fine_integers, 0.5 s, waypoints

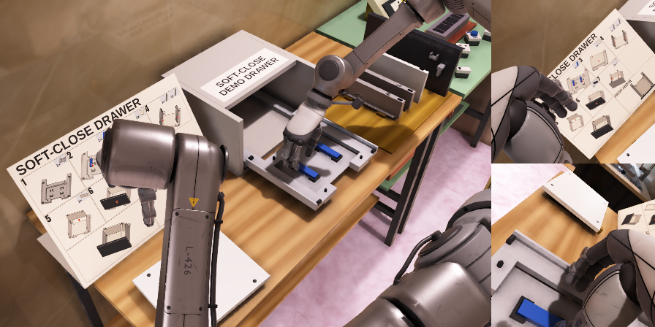R 565 -94 81, 0 2 -100, 5 100 2, 44, tips 14 20 134, 26 80 135, 7 80 135, -11 44 70. L 542 397 375, 4 -2 -100, -96 29 -4, 80, tips 11 -3 134, 25 -99 136, 6 -100 135, -11 -100 131. Base. Camera 66 668 976, 47 -52 -71, -74 -67 0
56451,-9382,8137,844,31397,365,4392,1354,1987,13398,2556,7963,13536,692,8034,13512,-1101,4398,6985,54236,39686,37521,-18670,25055,-598,8049,1076,-268,13377,2475,-9914,13557,645,-9961,13526,-1130,-10021,13125,0,0,0

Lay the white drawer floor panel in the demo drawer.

54837,1929,9085,979,31325,1547,6992,1108,797,13406,2557,9286,13539,687,9329,13516,-1102,4352,7092,53974,39627,24539,-9123,29701,-2117,7038,1141,-765,13371,2473,-9356,13559,644,-9397,13527,-1130,-9464,13125,-4,12,5
